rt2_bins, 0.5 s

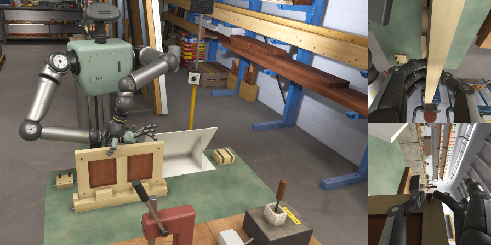R 511 56 281, 72 69 0, 0 0 100, 14, tips 0 -17 144, 23 78 145, 0 15 146, -23 78 145. L 496 -170 297, -8 -30 -95, 96 -28 1, 18, tips 0 23 146, 23 -13 146, 0 -13 145, -23 -12 145. Base. Camera 1597 -647 1033, -70 57 -44, 60 79 7

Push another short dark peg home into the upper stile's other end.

0 123 129 129 128 128 128 220 128 128 128 128 143 119 128 129 128 128 146 117 128 128 128 128 128 128 248 128 128 128 128 128 128 128 128 128 128 128 128 128 128 128
